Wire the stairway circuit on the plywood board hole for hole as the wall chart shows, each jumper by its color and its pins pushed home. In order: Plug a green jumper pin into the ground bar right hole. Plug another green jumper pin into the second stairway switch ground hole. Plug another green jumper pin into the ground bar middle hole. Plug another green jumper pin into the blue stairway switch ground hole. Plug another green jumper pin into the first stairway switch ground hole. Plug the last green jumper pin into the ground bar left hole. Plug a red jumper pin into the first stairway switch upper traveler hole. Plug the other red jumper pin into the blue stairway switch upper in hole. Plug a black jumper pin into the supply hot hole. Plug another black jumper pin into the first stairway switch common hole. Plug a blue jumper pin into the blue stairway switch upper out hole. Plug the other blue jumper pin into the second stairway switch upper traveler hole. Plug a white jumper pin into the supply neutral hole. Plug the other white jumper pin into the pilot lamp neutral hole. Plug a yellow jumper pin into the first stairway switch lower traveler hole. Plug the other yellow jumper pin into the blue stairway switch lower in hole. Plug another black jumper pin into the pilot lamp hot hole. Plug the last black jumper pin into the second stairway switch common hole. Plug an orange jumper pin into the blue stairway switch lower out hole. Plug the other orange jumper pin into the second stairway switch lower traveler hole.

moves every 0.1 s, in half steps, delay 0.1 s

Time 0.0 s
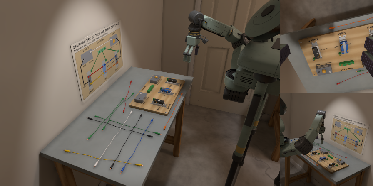C533 R580642561500600500439500421120e659623573

hold
B500501499
B499504498
B498509496
B497514494
B496519492
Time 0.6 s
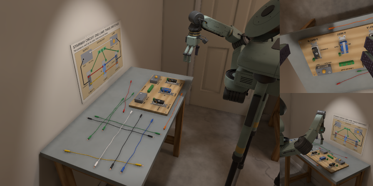C533 R580642560500600500439500421120e659623571

B496523490
B495526488
B494530486
B493533484
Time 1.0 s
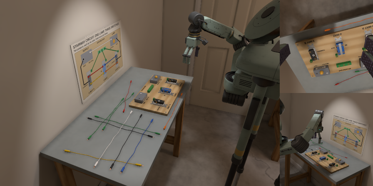C533 R578642553500600500436500423120e657623561

B493536483
B493539482
B493541481
B492543480
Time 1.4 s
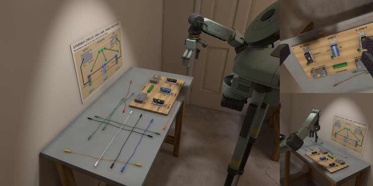C533 R576642544500600500432500426120e655623547

B491545479
B491545479
B492545479
B492546479
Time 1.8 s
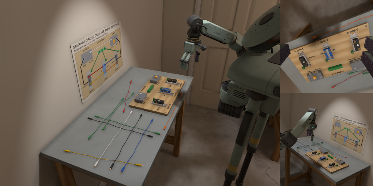C533 R572642533500600500428500431120e651623531

B492545479
B492544480
B492542480
B492540482
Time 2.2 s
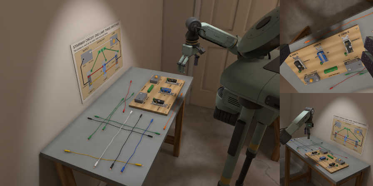C533 R567642522500600500424500435120e646623516

B493538483
B493534484
B494531485
B494528487
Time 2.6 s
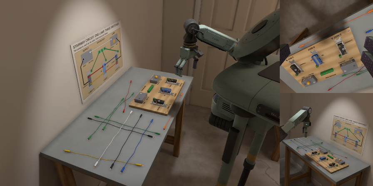C533 R563642513500600500421500439120e642623504

B495524489
B496520491
B497515493
B498511495
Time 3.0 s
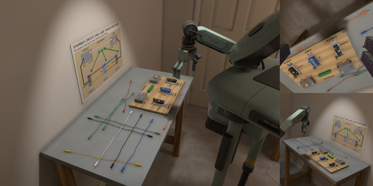C533 R560642508500600500419500441120e639623497

B499506497
hold
hold
hold
